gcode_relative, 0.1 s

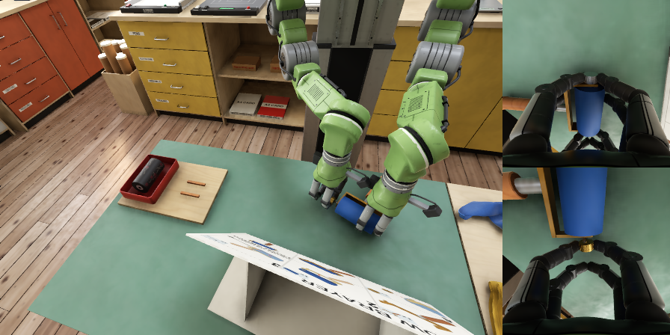R 449 -52 28, -1 0 -100, 86 -51 0, 15, tips 18 -15 147, 18 16 147, -18 8 143, -18 -5 143. L 511 66 34, 0 0 -100, 85 -53 0, 15, tips 19 22 146, 18 -9 146, -18 -40 146, -18 36 146. Base. Camera 884 -123 603, -65 -20 -73, -21 97 -8

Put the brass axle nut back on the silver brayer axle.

T1 G91 G1 X0.4 Y1.7 Z-0.2 A0.0 B0.0 C0.0 S0.4
T2 G91 G1 X0.0 Y0.0 Z0.0 A0.0 B0.0 C0.0 S0.3
